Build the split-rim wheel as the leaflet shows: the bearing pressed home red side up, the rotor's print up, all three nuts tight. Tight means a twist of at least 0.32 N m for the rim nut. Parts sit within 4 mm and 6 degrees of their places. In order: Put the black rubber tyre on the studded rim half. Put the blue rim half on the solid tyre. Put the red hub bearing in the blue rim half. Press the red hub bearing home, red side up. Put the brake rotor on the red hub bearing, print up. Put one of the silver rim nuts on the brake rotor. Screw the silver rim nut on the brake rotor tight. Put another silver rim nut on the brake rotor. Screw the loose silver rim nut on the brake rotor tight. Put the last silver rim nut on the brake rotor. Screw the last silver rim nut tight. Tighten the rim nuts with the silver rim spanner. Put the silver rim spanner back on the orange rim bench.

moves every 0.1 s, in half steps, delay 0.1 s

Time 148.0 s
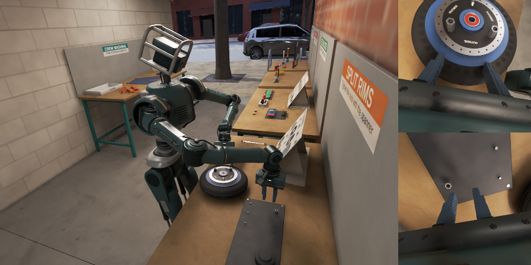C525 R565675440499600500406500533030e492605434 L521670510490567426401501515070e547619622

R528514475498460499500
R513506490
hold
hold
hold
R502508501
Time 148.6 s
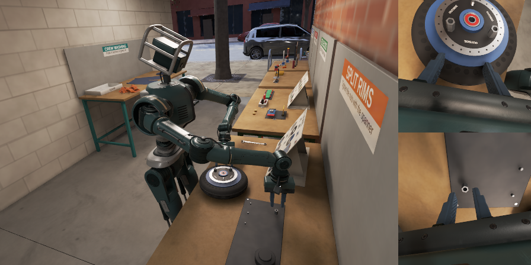C525 R569676436500600499401500516030e495605438 L521670511490567426401501515070e547619622

R502514501500500500494
R501522503
R499528502
R499532502
R502530501
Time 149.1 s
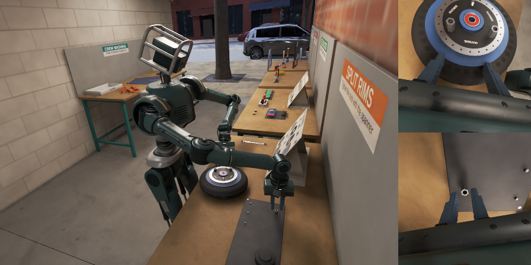C525 R568682437500600499401500516024e496608440 L521670510490567426401501515070e547619622

R502522501
R500514500
hold
hold
R503502499500500500476
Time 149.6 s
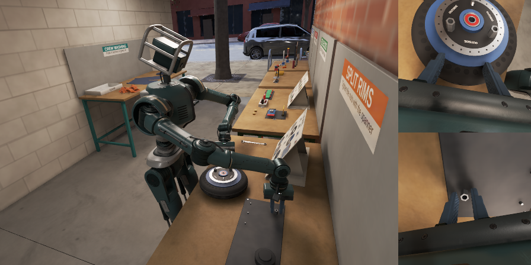C525 R568685437500600499401500516024e497610441 L521670510490567426401501515070e547619622

hold
hold
R500500500
hold
hold
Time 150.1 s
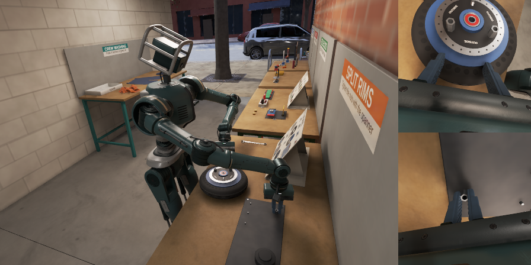C525 R569685437500600499401500516012e497610441 L521670510490567426401501515070e547619622

hold
R500494500
R499486502500496500500
R486474511500480500500
R470464524500460500500
R449460541500436500500
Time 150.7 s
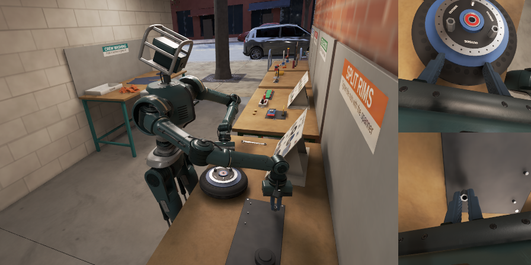C525 R565680440500600499400500501012e492607436 L521670510490567426401501515070e547619622

R432458555502414501500
R422458564502402501500e447468451
R420458567502398501500
R419458569501396503500
R419460569499396502500
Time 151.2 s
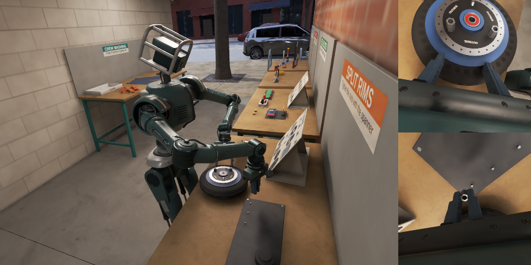C525 R545668457501600499436500423012e479599423 L521670510490567426401501515070e547619622

R417468568499396502500
R415476569501396503500
R417484570501398503500
R423490565502406501500
R441494548500428500500e500490500
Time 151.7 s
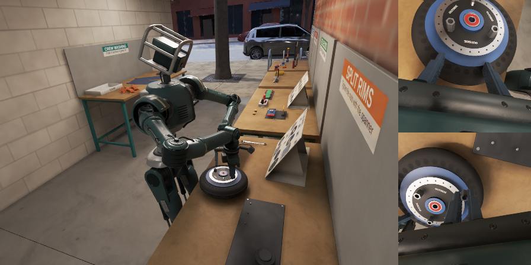C525 R523662475501600499524499403012e473596420 L521670510490567426401501515070e547619622

R462496531499452502500
R484498517501476503500
R496502505
hold
hold
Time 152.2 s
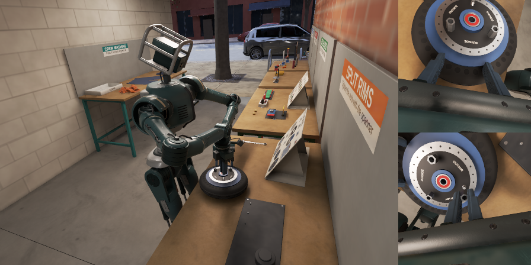C525 R518661479501600500545499411012e474595420 L521670510490567426401501515070e547619622

R500506500
R500512500
R500520500
R500524500
R500524500
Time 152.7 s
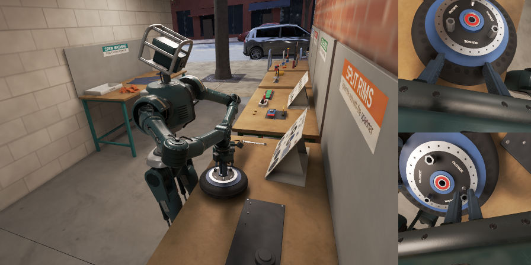C525 R518665480501600500545499411012e474597420 L521670510490567426401501515070e547619622

R500520500
R500514500
R501510498500506500500
R501510498500532500500
R501510498500566500500
